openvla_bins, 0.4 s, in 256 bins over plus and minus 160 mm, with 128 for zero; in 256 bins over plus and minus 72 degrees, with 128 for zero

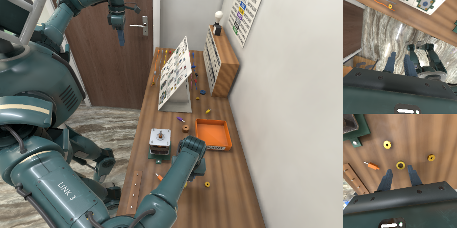R 50 242 642, -7 69 72, 100 7 3, 42. L -237 -350 815, -6 69 72, 11 72 -68, 23. Base. Camera 687, 7 -69 -72

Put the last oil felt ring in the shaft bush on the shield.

128 136 134 128 128 128 97 128 128 128 128 128 128 54 128 128 128
